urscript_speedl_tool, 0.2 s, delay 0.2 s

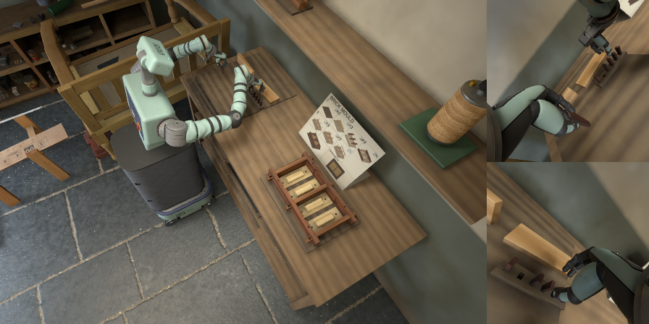R 79 1286 1229, 0 100 -1, 96 0 28, 31, tips 13 18 104, 18 61 105, 3 61 105. L -126 1211 1357, 1 100 0, -95 1 -31, 5, tips 12 -28 104, 17 -51 106, 4 -41 104. Base. Camera 1388, 0 87 50, 100 0 0

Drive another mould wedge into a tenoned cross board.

speedl(in_tool([0.000, 0.000, 0.000, 0.00, 0.00, 0.00]), a=5) # right
rq_move(158) # right
set_thumb([0.000, 0.000, 0.000]) # right
set_index([0.000, 0.000, 0.000]) # right
set_middle([0.000, 0.000, 0.000]) # right
speedl(in_tool([0.000, 0.000, 0.000, 0.00, 0.00, 0.00]), a=5) # left
rq_move(255) # left
set_thumb([0.000, 0.000, 0.000]) # left
set_index([0.000, 0.000, 0.000]) # left
set_middle([0.000, 0.000, 0.000]) # left
set_base([0.000, 0.000, 0.00])
